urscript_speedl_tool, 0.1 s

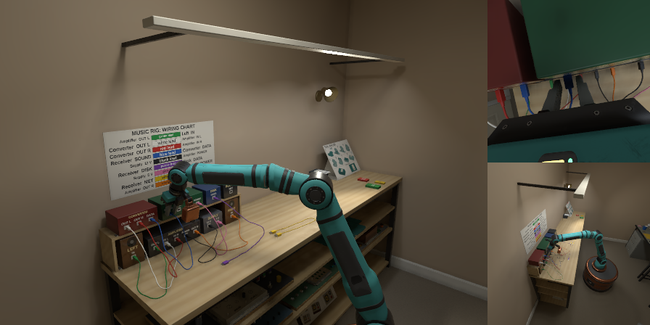R -337 541 1296, -32 90 31, 69 0 72, 28. Camera 733, 0 24 97, 100 1 0

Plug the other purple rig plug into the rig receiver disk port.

speedl(in_tool([0.000, 0.000, -0.039, 0.00, 0.00, 0.00]), a=5)
rq_move(190)
